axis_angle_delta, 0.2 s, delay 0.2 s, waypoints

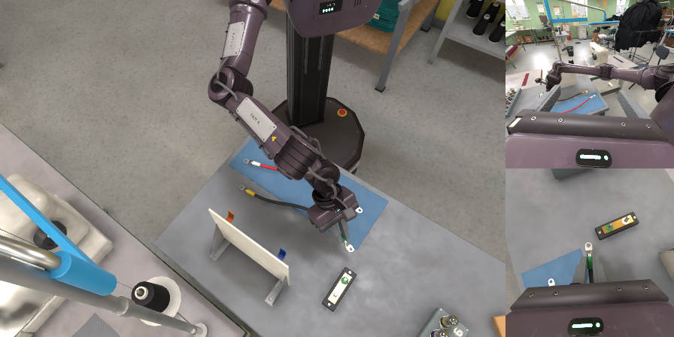R 711 -183 66, 47 17 -87, 34 -94 0, 10. L 320 9 425, 29 -91 -29, -96 -26 -11, 110. Base. Camera 947 -381 965, -47 3 -88, 23 97 -9

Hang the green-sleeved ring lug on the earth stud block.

right position: 3.6 -1.8 -0.1; rotation: -0.12 0.16 -0.98 5.7; gripper: 0.0
left position: -0.1 -0.1 0.0; rotation: -0.01 -0.87 -0.50 0.1
base: 0.0 0.0 0.0
